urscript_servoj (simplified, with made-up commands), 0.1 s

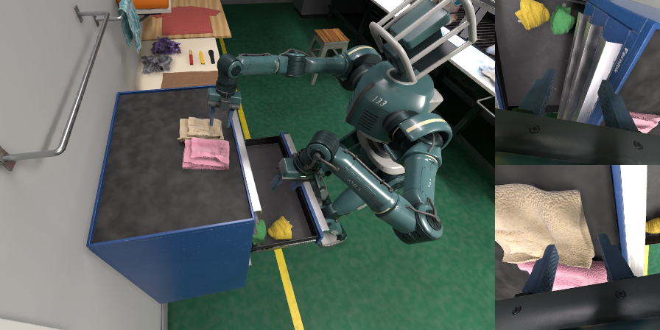R joints 98 -4 -67 26 74 -93 -57, 657 -33 1014, 21 15 -97, -98 7 -20, 50. L joints 91 56 -66 98 91 -98 -49, 501 271 1017, 25 -15 -96, 97 0 25, 55. Torso joints 304. Base. Camera 712 651 1639, -15 -60 -79, -98 19 4
right: servoj([1.7171, -0.0742, -1.1643, 0.4527, 1.3001, -1.6189, -1.0027])
right: rq_move(139)
left: servoj([1.5867, 0.9780, -1.1497, 1.7180, 1.5886, -1.7068, -0.8501])
left: rq_move(128)
set_torso([0.304])
set_base([0.000, 0.000, 0.0000])

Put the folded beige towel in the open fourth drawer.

right: servoj([1.7171, -0.0831, -1.1617, 0.4241, 1.3021, -1.6134, -1.0242])
right: rq_move(130)
left: servoj([1.5865, 0.9780, -1.1495, 1.7177, 1.5886, -1.7067, -0.8491])
left: rq_move(135)
